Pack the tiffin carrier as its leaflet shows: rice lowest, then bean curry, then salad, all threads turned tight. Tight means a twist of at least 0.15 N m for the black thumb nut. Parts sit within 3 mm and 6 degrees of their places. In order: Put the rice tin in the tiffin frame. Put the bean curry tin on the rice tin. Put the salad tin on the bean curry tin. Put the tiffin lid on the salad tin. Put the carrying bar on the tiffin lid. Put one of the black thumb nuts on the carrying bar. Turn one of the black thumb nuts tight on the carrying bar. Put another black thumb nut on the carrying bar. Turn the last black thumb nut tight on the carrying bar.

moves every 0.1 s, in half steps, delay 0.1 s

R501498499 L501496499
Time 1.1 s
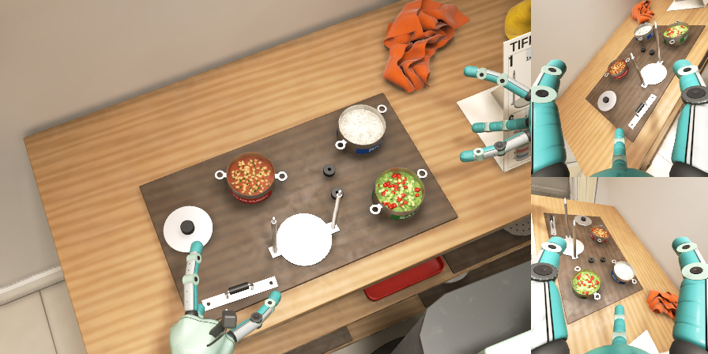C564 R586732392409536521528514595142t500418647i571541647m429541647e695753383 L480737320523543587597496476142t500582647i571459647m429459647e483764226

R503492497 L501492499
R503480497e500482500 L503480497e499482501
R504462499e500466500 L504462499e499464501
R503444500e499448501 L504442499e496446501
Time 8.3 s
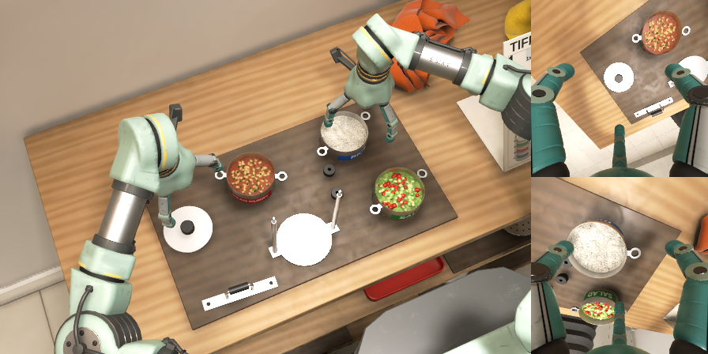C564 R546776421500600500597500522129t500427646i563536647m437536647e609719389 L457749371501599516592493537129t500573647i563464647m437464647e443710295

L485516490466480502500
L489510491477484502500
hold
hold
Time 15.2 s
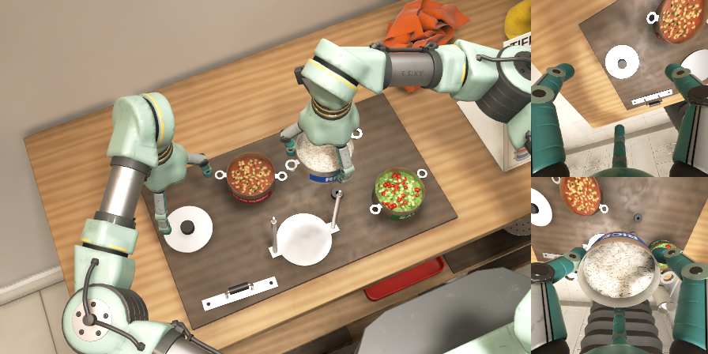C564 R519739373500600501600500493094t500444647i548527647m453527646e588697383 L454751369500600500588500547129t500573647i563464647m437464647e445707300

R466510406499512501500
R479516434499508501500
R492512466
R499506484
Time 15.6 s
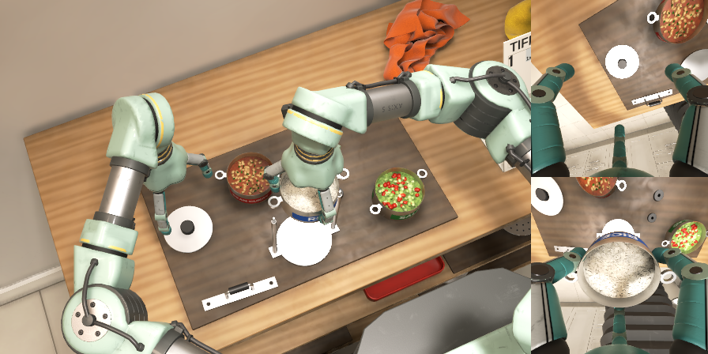C564 R515741362499600500599501488094t500444647i548527647m453527646e581701380 L454751369500600500588500547129t500573647i563464647m437464647e445707300

hold
hold
hold
R503514497
R504532499
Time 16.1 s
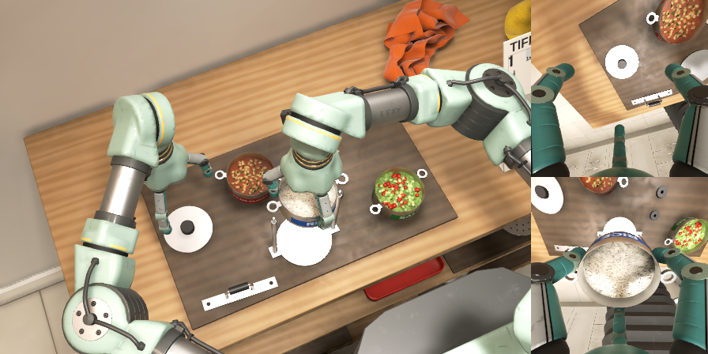C564 R515742362499600500599501488094t500444647i548527647m453527646e581701379 L454751369500600500588500547129t500573647i563464647m437464647e445707300

R504550499
R504554499e504536502
R504552499e504528502
R504544499e504520502
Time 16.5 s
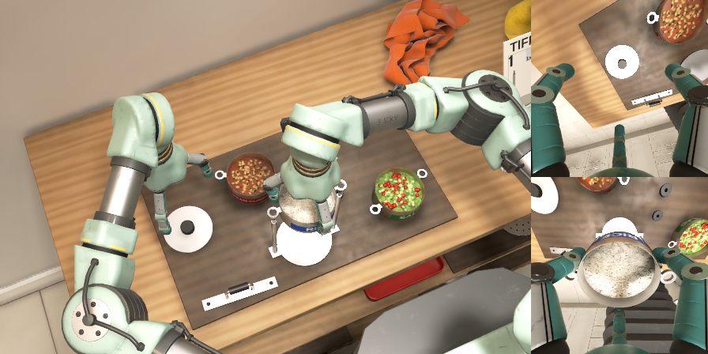C564 R515750362500600500599501488094t500444647i548527647m453527646e582707380 L454751369500600500588500547129t500573647i563464647m437464647e445707300

R504528496e504512502
Re500504500
hold
hold
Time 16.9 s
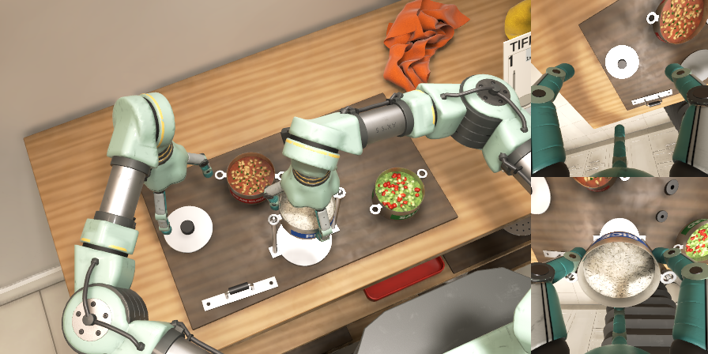C564 R515756361499600500599501488094t500444647i548527647m453527646e582709380 L454751369500600500588500547129t500573647i563464647m437464647e445707300

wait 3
R503496500
hold
hold
R504496499
hold
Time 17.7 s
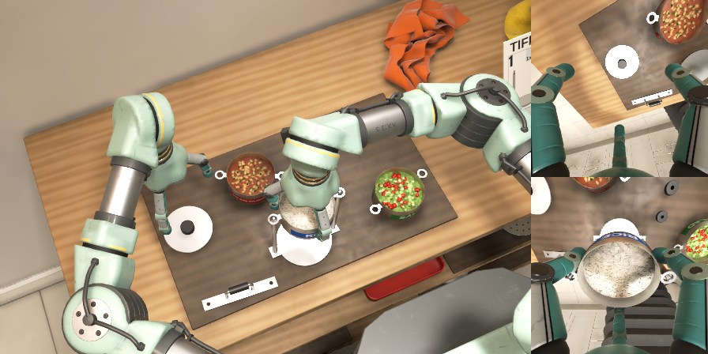C564 R515756362499600500599501488094t500444647i548527647m453527646e582709380 L454751369500600500588500547129t500573647i563464647m437464647e445707300

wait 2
R506496497
R506498497
R504502499
R504504499
R501508499
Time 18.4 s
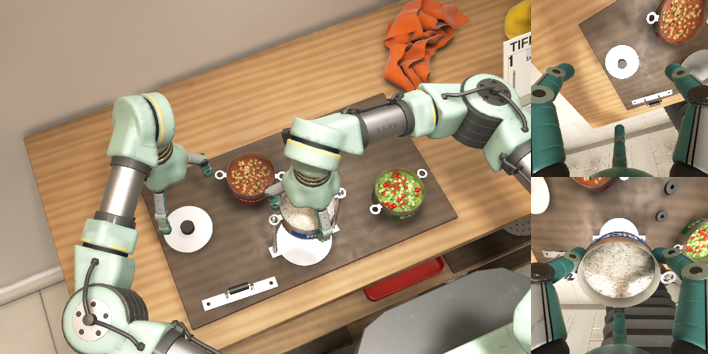C564 R515757362499600500599501488094t500444647i548527647m453527646e582709380 L454751369500600500588500547129t500573647i563464647m437464647e445707300

R503508497
R503508497
R504504499
hold
